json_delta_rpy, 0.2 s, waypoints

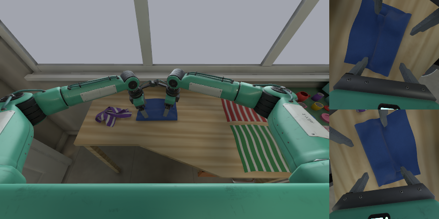R 602 -12 808, -1 20 -98, 99 -16 -4, 95. L 593 110 806, -1 -22 -97, -98 -17 5, 95. Base. Head 0 52. Camera 131 1 1395, 61 0 -79, 0 -100 0

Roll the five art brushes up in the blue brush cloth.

{"right": {"position": {"x": -4.2, "y": 2.8, "z": 0.1}, "rotation": {"roll": 1.4, "pitch": -1.3, "yaw": 5.0}, "grip": 0.89}, "left": {"position": {"x": -2.9, "y": -1.8, "z": 0.9}, "rotation": {"roll": -1.4, "pitch": -1.3, "yaw": -5.3}, "grip": 0.88}, "base": {"forward": 0.0, "left": -0.1, "turn_left": 0.0}}
